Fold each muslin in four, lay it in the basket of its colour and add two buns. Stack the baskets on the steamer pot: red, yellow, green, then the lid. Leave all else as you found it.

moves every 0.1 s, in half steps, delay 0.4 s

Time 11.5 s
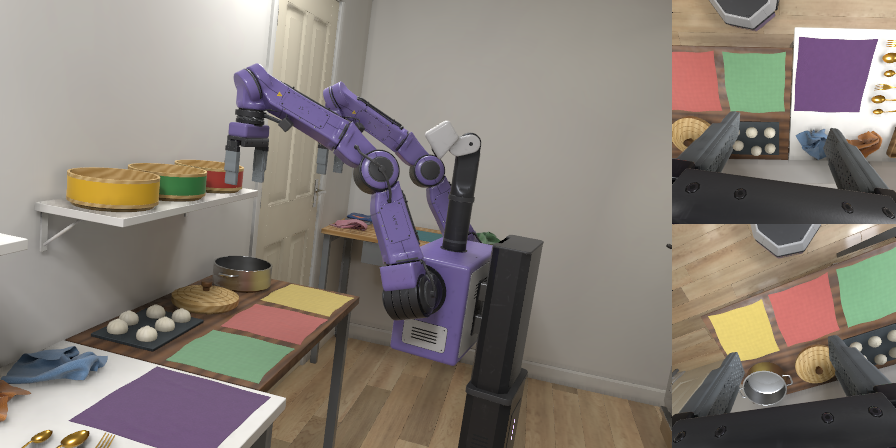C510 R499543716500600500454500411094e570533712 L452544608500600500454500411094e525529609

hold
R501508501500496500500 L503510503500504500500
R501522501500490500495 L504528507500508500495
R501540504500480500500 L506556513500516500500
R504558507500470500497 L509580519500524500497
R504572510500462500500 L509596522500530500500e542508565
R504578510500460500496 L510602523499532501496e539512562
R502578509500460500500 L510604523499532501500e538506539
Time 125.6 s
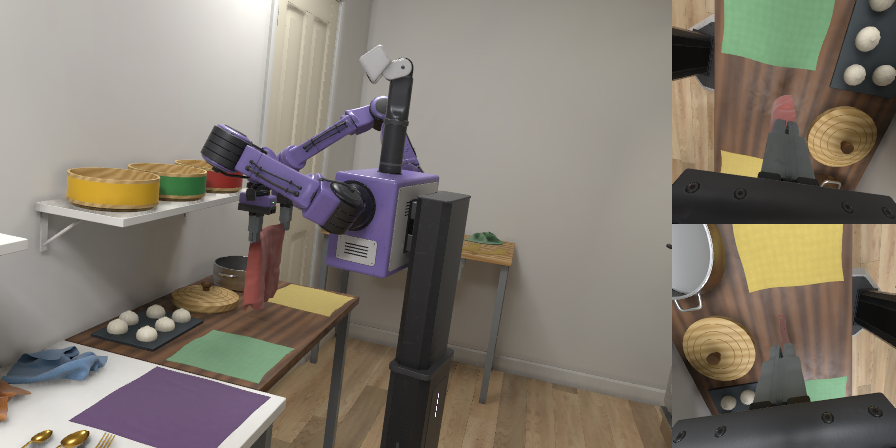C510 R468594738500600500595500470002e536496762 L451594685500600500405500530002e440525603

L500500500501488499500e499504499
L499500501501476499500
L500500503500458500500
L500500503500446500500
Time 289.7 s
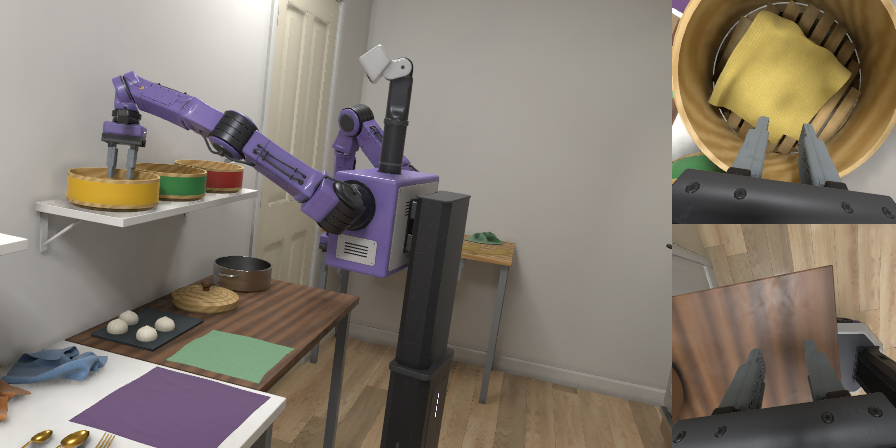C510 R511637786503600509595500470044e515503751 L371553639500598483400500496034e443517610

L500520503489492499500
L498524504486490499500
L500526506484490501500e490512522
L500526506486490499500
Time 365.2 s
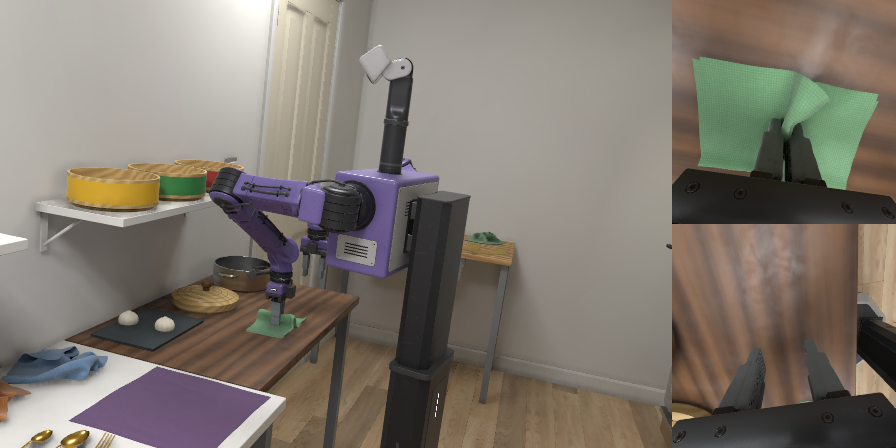C510 R494637764500600500595500470044e561545799 L472658702501600500528500596010e439553644

L500464500
L500470500
L500476500
L500486500
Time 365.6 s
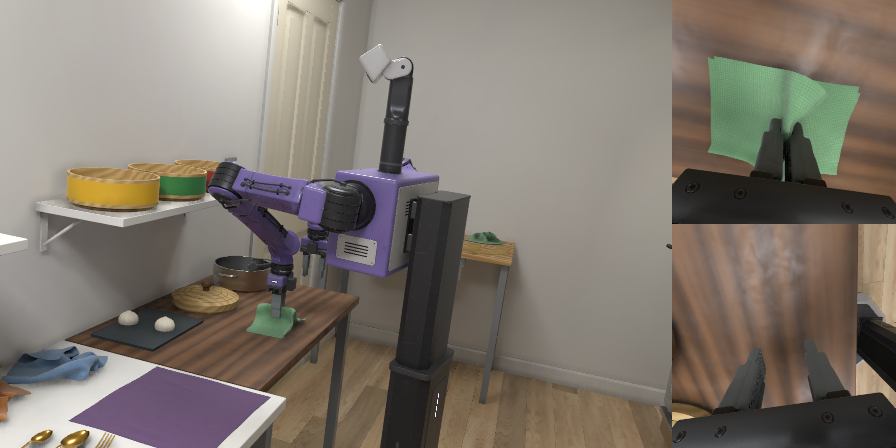C510 R494637764500600500595500470044e561544799 L472652702501600500528500596010e438549642

hold
hold
hold
L500490500
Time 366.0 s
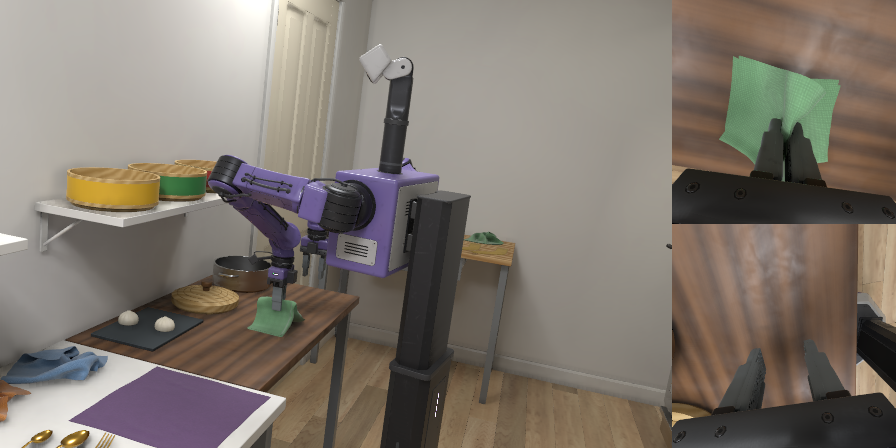C510 R494637764500600500595500470044e561544799 L472647702501600500528500596010e438545641

L500480500e499492493
L500464500e498482486
L501454499
L499446499
L499444499
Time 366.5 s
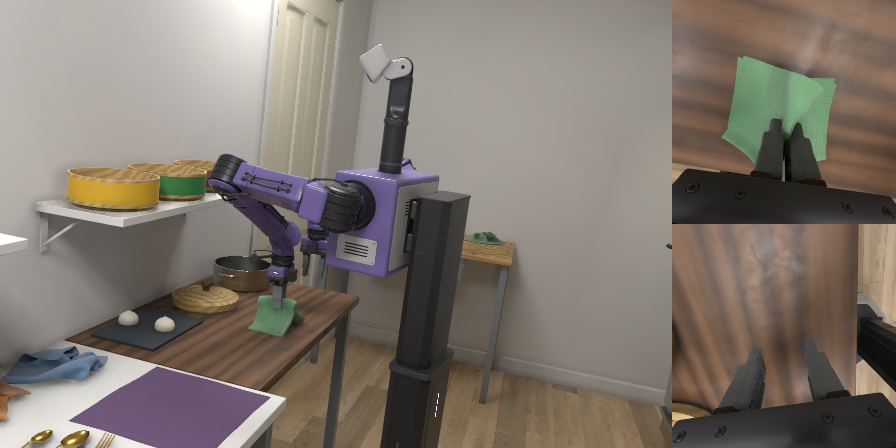C510 R494637764500600500595500470044e561544799 L472646702501600500528500596010e438544641

L495440497500500500500
L493436495e501464475
L488428495500498500500e500464467
L483426493
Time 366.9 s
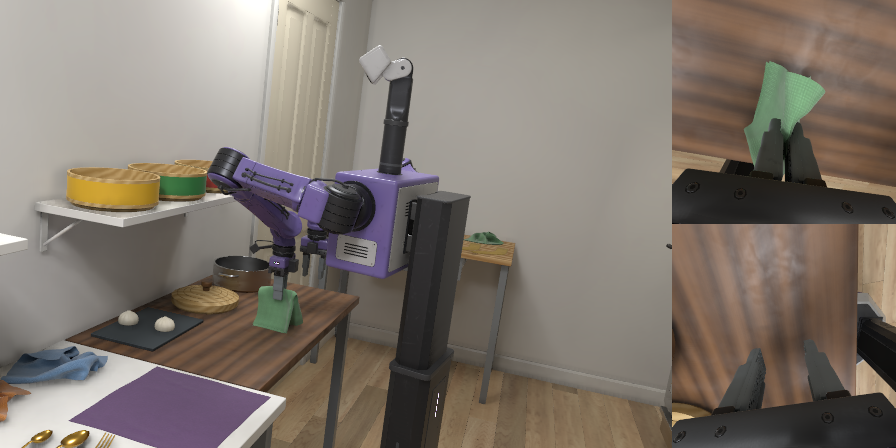C510 R494637764500600500595500470044e561545799 L472638702500600500528500596010e438540639

L483436493
L485450495
L492472497
L496486498
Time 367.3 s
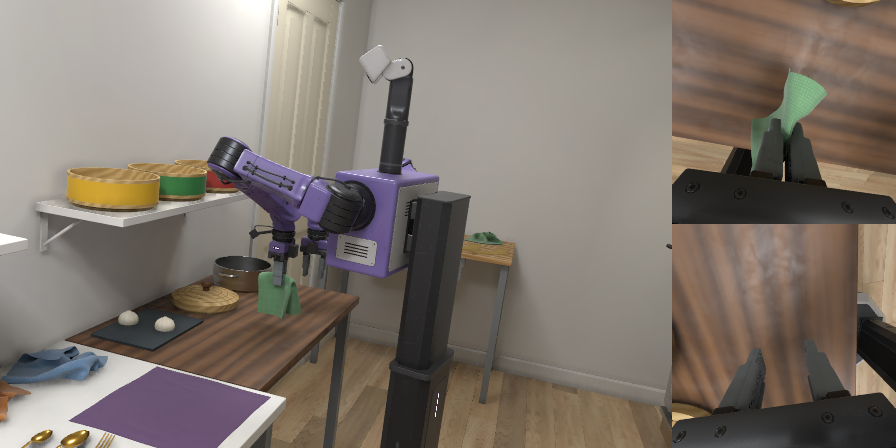C510 R494637764500600500595500470044e561545799 L470626701500600500527500596010e438533634

hold
L500500500500498500500
hold
hold
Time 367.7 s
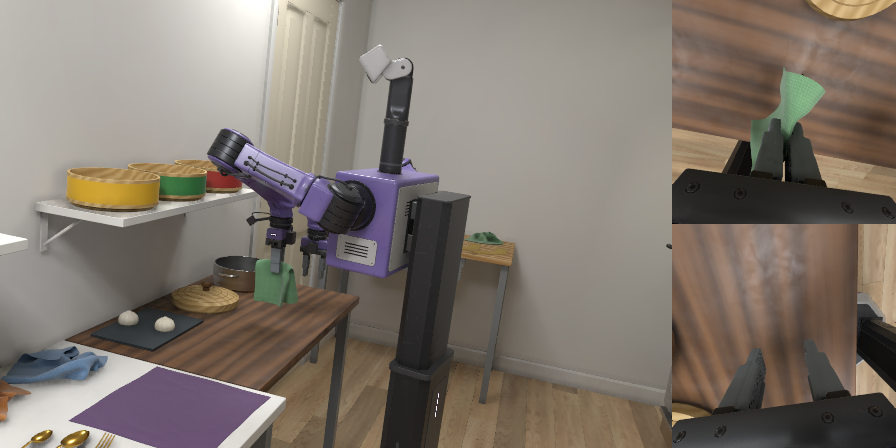C510 R494637764500600500595500470044e561545799 L468618700500600500527500596010e439528630

hold
hold
hold
hold
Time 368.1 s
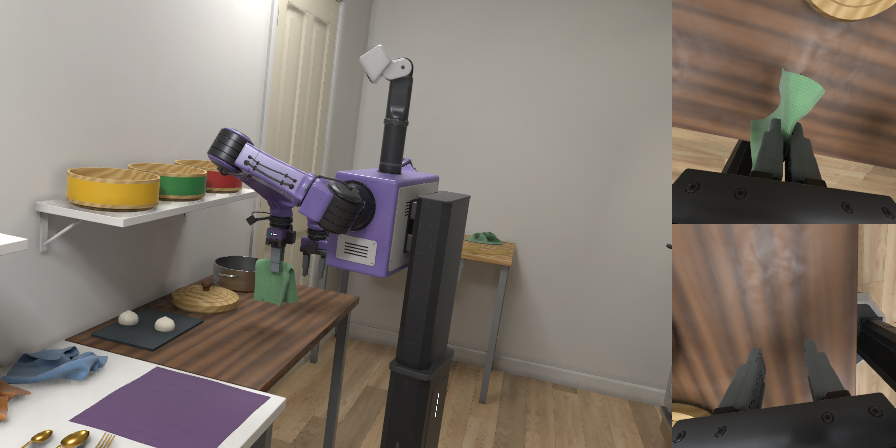C510 R494637764500600500595500470044e561545799 L468618700500600500526500596010e439528630

hold
hold
hold
hold
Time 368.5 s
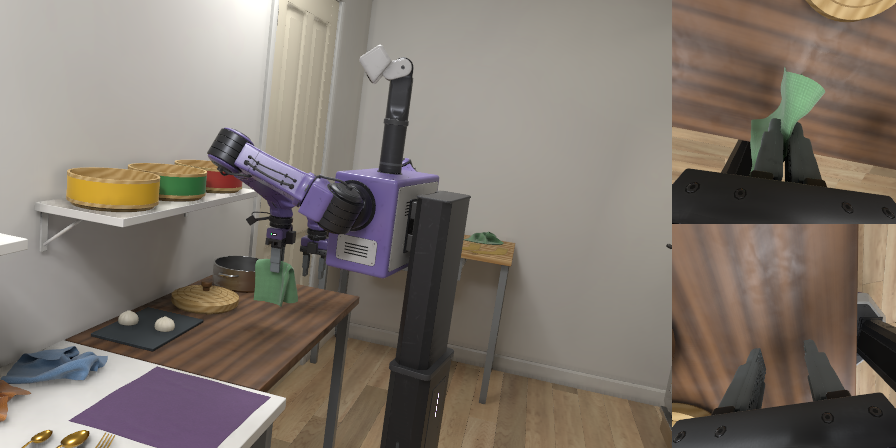C510 R494637764500600500595500470044e561545799 L468618700500600500526500597010e439528630

hold
hold
L497478500503500500500
L493454501504500502500
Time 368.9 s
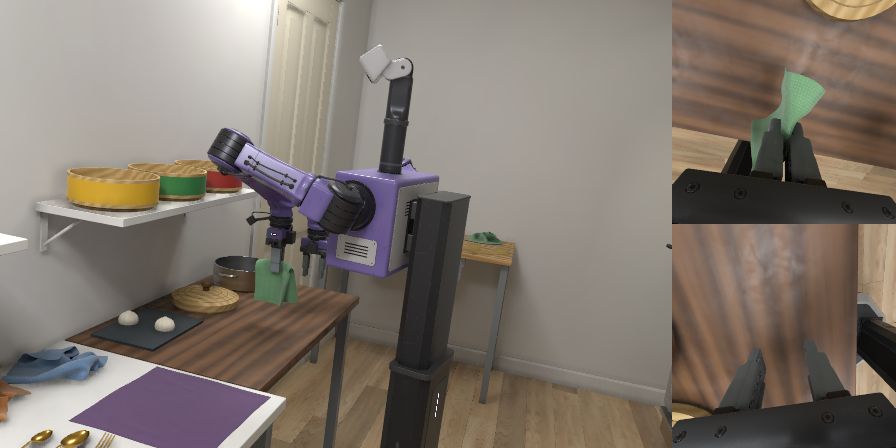C510 R494637764500600500595500470044e561545799 L468618700500600500526500597010e439528630

L489420502507498502500e508468461
L484398503508498500500e511462452
L481384503511498501500e514460447
L480378505511498501500e518458449
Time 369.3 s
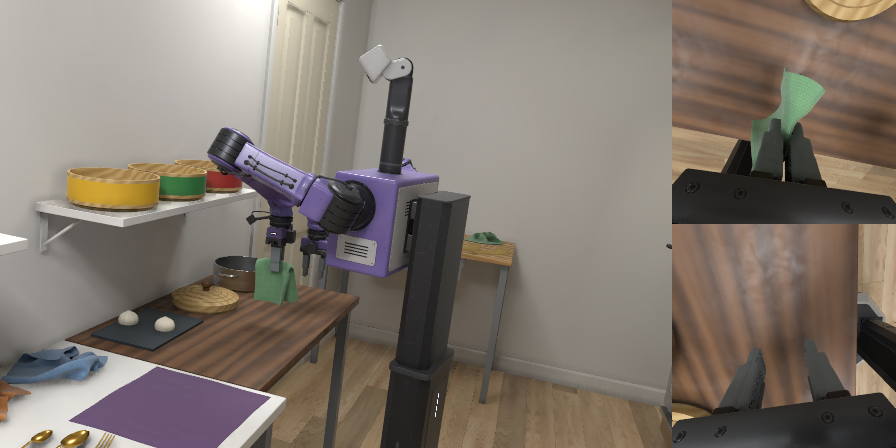C510 R494637764500600500595500470044e561545799 L468616700500600500526499597010e439528629

L481378503510498502500e520460453
L483378505510498502500
L483378505510498502500
L483378505511498501500
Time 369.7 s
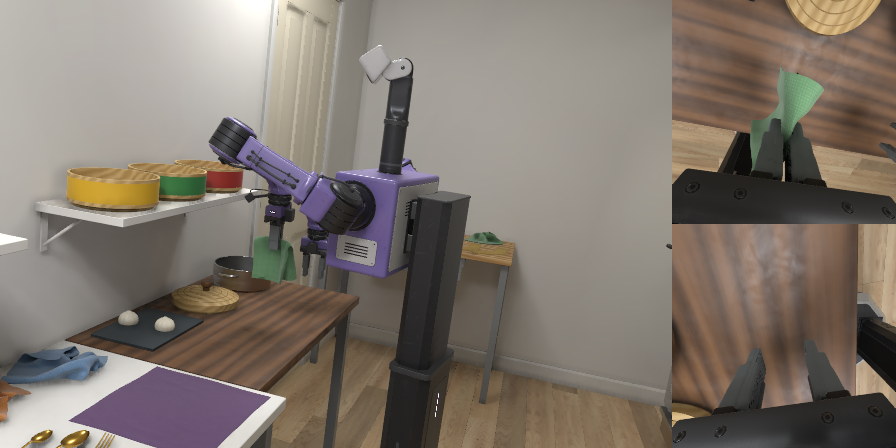C510 R494637764500600500595500470044e561545799 L465599701500600506525494597010e441521622

L480378505511498501500e521472470
L480378505511498501500e521474476
L474380504511496501500e521476481
L468382507513496502500e521476487
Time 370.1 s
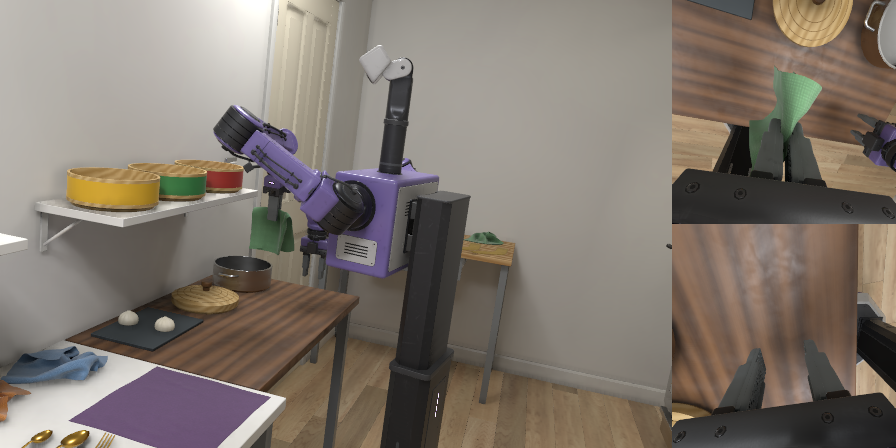C510 R494637764500600500595500470044e561545799 L462577702498599513524488596010e445514614

L461386511518496502500
L454392515525496501500
L445396517533496500500
L437402519535496500500
